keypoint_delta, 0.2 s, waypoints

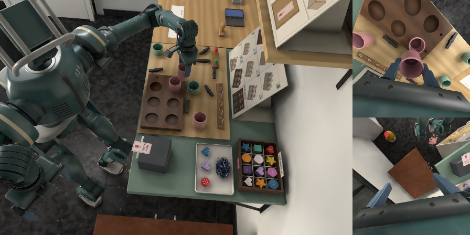R -299 714 208, 0 100 0, 48 0 88, 110. L 70 868 802, 1 100 1, -36 0 93, 55. Base. Camera 1031, 3 84 54, 100 -4 0

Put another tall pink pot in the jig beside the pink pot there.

R500500500 L477501453502501493498499504 B500499500
